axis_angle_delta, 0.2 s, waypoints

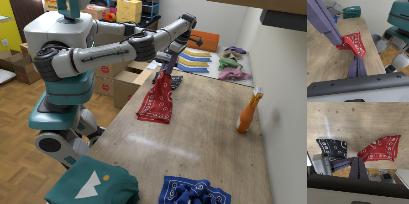R 518 14 1010, -17 10 -98, -53 -85 0, 3. L 482 55 927, -36 -71 -61, -90 43 4, 2. Base. Camera 293 -884 1466, 14 80 -58, 99 -11 9

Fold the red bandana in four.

right position: -0.2 -0.5 0.8; rotation: -0.12 -0.01 -0.99 4.7; gripper: 0.1
left position: 0.2 0.3 1.3; rotation: 0.44 -0.88 0.18 2.6; gripper: 0.0
